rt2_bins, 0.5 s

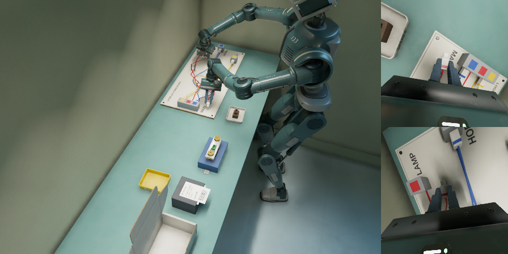R 553 -344 842, -6 -39 -92, -92 39 -10, 15. L 508 115 857, 9 38 -92, 99 5 12, 15. Base. Camera 453 1507 2106, 8 -69 -72, -99 -11 0

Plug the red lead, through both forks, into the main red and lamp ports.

0 156 137 130 139 140 158 255 176 99 131 128 144 79 255 128 128 128
